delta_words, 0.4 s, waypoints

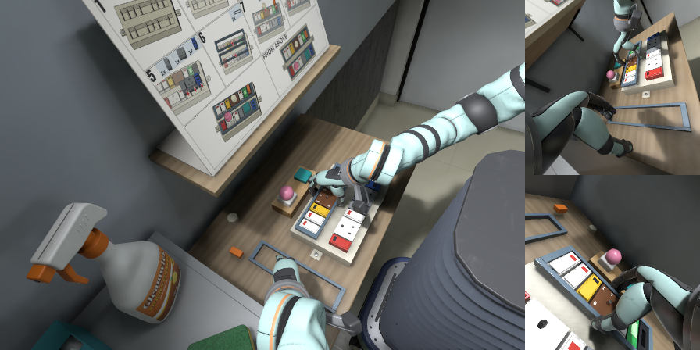R 76 618 387, -1 100 -1, -83 0 56, 54, tips 13 5 105, 17 71 106, 3 72 106. L -21 547 153, 0 100 0, 19 0 -98, 51, tips 13 -7 105, 18 -71 106, 4 -70 105. Base. Camera 671, -11 79 61, 99 14 0

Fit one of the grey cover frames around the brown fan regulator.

R down 2 tipaway 0 close 15t501521498i500485499m500492499 L left 1 tipaway 0 close 1t500500500i500501500m500500500 B500499500
